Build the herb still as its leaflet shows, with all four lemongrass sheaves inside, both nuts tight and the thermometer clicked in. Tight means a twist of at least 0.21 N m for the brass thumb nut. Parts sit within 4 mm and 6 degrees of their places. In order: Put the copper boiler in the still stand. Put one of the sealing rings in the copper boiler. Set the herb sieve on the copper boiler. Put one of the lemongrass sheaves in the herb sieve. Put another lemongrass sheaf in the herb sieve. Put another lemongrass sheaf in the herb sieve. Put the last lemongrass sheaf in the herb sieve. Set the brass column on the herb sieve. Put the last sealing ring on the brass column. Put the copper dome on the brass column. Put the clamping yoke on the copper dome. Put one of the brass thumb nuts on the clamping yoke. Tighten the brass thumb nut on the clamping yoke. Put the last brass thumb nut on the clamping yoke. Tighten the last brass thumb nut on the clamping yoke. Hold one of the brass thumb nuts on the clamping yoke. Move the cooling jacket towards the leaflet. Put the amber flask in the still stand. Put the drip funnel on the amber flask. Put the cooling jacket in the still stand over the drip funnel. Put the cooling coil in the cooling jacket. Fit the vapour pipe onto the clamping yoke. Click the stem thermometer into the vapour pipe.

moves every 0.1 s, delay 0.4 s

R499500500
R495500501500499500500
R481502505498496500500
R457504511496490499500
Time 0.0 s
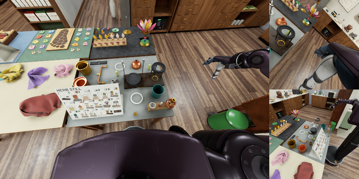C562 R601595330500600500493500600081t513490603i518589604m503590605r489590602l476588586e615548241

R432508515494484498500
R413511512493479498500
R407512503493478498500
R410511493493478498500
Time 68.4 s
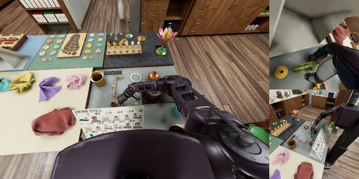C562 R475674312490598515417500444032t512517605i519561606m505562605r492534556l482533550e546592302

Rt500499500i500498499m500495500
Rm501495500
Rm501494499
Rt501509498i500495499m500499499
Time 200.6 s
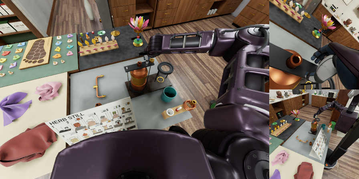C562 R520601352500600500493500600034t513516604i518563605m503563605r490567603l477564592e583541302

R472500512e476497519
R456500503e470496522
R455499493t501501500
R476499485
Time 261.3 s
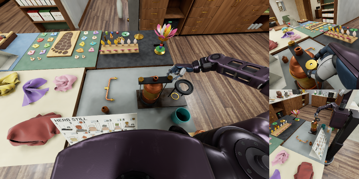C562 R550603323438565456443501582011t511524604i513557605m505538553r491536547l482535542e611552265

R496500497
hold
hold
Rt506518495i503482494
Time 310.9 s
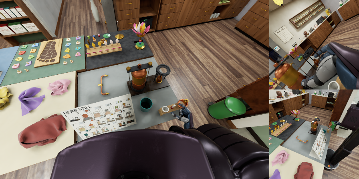C562 R561629286431513571572500569044t512501604i513577605m505537562r491534556l482533551e553597183

hold
hold
hold
hold
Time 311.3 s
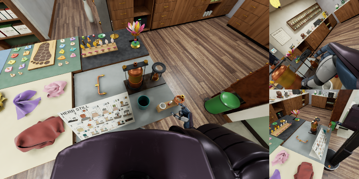C562 R561629285431514571572500569044t512501604i513577605m505537562r491534556l482533551e554597181

hold
hold
R499504500e500504500
R499512500e500512500
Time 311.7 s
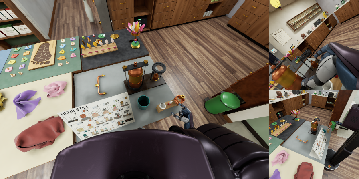C562 R561629285431514571572500569044t512501604i513577605m505537562r491534556l482533551e554597182

R499520501e500520500
R499525502e500524501
R499527501e499525502
R499525501e499523501
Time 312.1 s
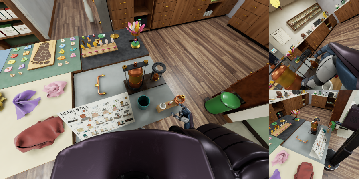C562 R561629285431514571572500569044t512501604i513577605m505537562r491534556l482533551e553596182

R499519501e501520499
R499511501e502514497
hold
hold
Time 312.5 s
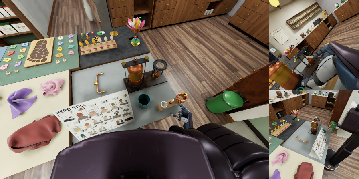C562 R561631285431514571572500569044t512501604i513577605m505537562r491534556l482533551e553596182

hold
hold
hold
R499500501e508496499
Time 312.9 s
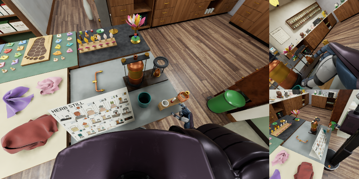C562 R561629285431514571572500569044t512501604i513577605m505537562r491534556l482533551e553597182

Re519491499
Re525489499
Re526489500
Re525489502
Re524489503
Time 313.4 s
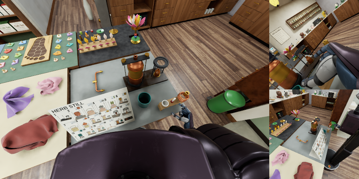C562 R561629285431514571572500569044t512501604i513577605m505537562r491534556l482533551e557595181

Re524489504
Re524489506
Re524489507
Re526489509
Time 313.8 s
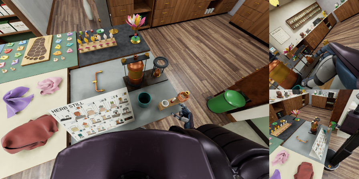C562 R561629285431514571572500569044t512501604i513577605m505537562r491534556l482533551e567590182

Re528488512
Re531487516
R499500501e532486520
Re534485525
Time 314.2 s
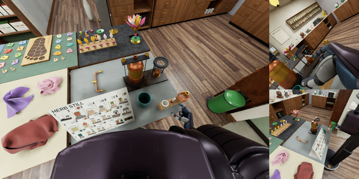C562 R561629285431514571572500569044t512501604i513577605m505537562r491534556l482533551e577586185

Re536485532
Re537485539
Re533487542
Re521491530
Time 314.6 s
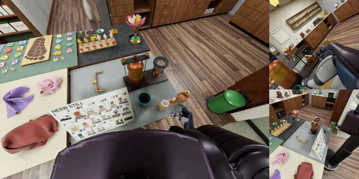C562 R561629285431514571572500569044t512501604i513577605m505537562r491534556l482533551e587582190

hold
hold
hold
hold
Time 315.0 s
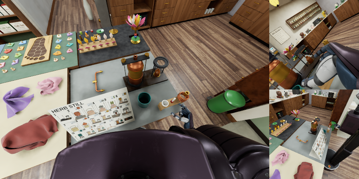C562 R561629285431514571572500569044t512501604i513577605m505537562r491534556l482533551e603575208

R499514500500507500500
R498527500500514500500
R495532500500517500500
R495532500499517500500
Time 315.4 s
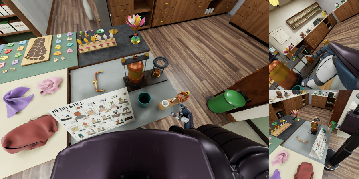C562 R561629285431514571572500569044t512501604i513577605m505537562r491534556l482533551e603575208

R496533501499517500500
R496532502499516499500
R494526507499513499500
R494518511499510500500
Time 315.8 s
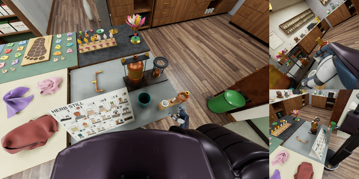C562 R560638285443513581582500557044t512501604i513577605m505537562r491534556l482533551e594586202

R495510509
hold
hold
hold
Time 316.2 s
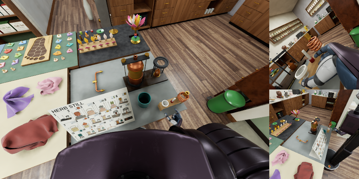C562 R559651287465514593593500536044t512501604i513577605m505537562r491534556l482533551e576602200

hold
hold
R496500512
R492499524501501499500
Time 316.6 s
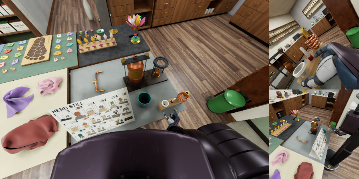C562 R559653288467514593594500533044t512501604i513577605m505537562r491534556l482533551e575603200

R490499528
R491500524
R494500517e498507510
R496500512
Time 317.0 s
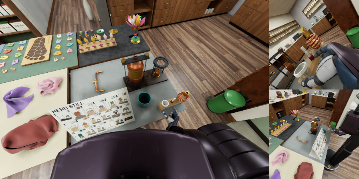C562 R557653293467514594594500533044t512501604i513577605m505537562r491534556l482533551e573606202

R497499507
hold
hold
R499500500
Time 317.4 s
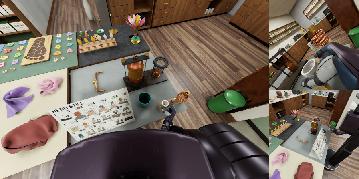C562 R555653301468514594595499532044t512501604i513577605m505537562r491534556l482533551e571609206

Rt500507500i500495500
hold
Rt500506500i500495500
Rt500504500i500495500
Rt500504500i500495500
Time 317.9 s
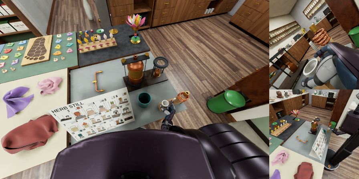C562 R555653301468514594595499532044t513501604i513577605m505537562r491534556l482533551e571610206

Rt500504500i500495500
Rt500504500i500495500
Rt500501500i500499500
Rt500505500i500495500m500500499r500500499l500500499
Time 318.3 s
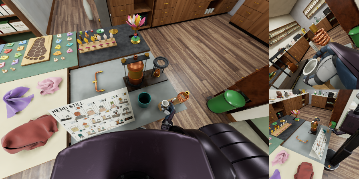C562 R555653301468514594595499533032t512508604i513570605m505537562r491534556l482533551e571610206

Rt501509499i501491499m500500497r500500497l501500498
hold
R499496501t501510499i501490499m500500497l501500498
R499491501m500500497r500500498l501500498
R499484500r500500498
R499479500m500500497r500500498l500500498
R499485501
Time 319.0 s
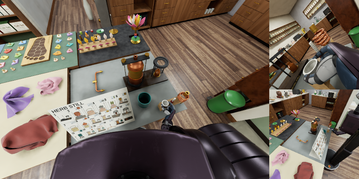C562 R555653301468514594595499533028t512511604i513566605m505537560r491534553l482533549e571610206

Rm500500498r500500498l500500498
Rm500500498r500500498
hold
R499496501m500501498r500501498l500501499
